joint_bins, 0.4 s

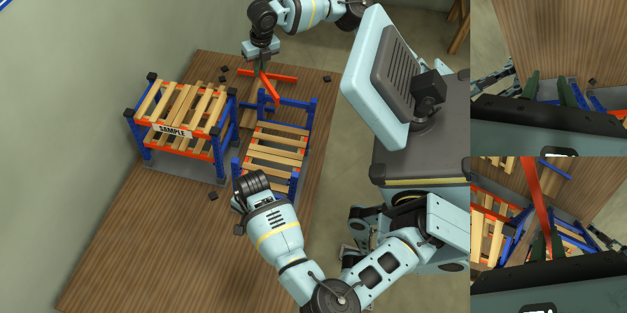R joints 154 23 -110 66 121 -97 90, 585 -177 362, 2 1 -100, -77 -64 -2, 11. L joints 145 57 -105 108 106 -93 -60, 476 300 233, 0 1 -100, 94 -35 0, 35. Torso joints 382. Base. Camera 353 724 1198, 20 -54 -82, -95 -30 -4

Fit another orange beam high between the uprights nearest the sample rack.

128 80 127 109 147 137 242 0 128 128 128 128 128 128 128 80 128 128 128 128
